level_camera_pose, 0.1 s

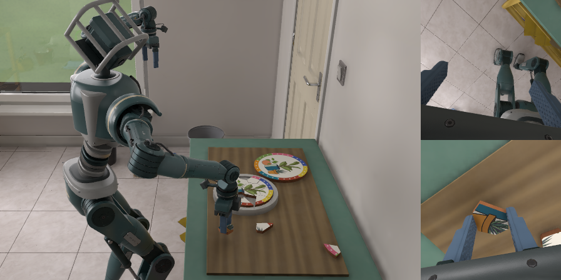R 64 954 1205, 0 100 -1, 34 1 94, 41. L -260 634 1956, 1 100 -1, 50 -1 -87, 110. Base. Camera 1033, 1 47 89, 100 -1 0
R516739551500600499534501594041 L435658739501600499550499413110 B500500500

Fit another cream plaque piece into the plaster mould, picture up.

R519738564500600499542501591035
